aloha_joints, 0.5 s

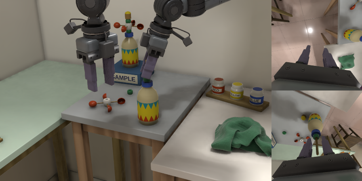R joints -13 21 -39 107 -5 -64 20, 310 -74 173, 30 17 -94, -50 87 0, 34. L joints 64 35 -107 107 -64 -30 -42, 328 154 223, 0 0 -100, -34 -94 0, 44. Torso joints 756. Base. Camera -145 859 571, 43 -81 -40, -89 -45 -4
[1.110, 0.616, -1.864, 1.865, -1.118, -0.515, -0.736, 0.47, -0.234, 0.373, -0.683, 1.875, -0.094, -1.116, 0.350, 0.36, 0.756, 0.000, 0.000, 0.000]

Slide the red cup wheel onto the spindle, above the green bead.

[1.111, 0.616, -1.864, 1.864, -1.119, -0.515, -0.737, 0.47, -0.272, 0.261, -0.513, 2.044, -0.215, -1.342, 0.345, 0.43, 0.756, 0.000, 0.000, 0.000]
